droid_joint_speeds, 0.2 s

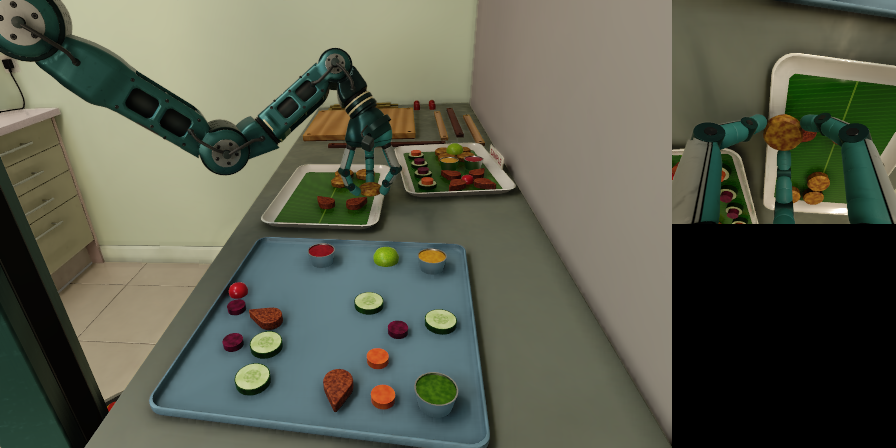R joints -3 40 83 -32 -97 -136, 608 -28 65, 0 0 -100, -61 79 0, 46, tips 0 -32 152, 27 15 152, -27 16 152. Torso joints 585. Base. Camera 287 -838 427, 25 85 -46, 95 -32 -6

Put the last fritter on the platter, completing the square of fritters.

[0.45, -0.03, 0.05, -0.22, -0.22, 0.33, 0.69, 0.000, 0.000, 0.000, 0.000, 0.000, 0.000, 0.000, 0.000, 0.000, 0.000, 0.000, 0.000, 0.00]
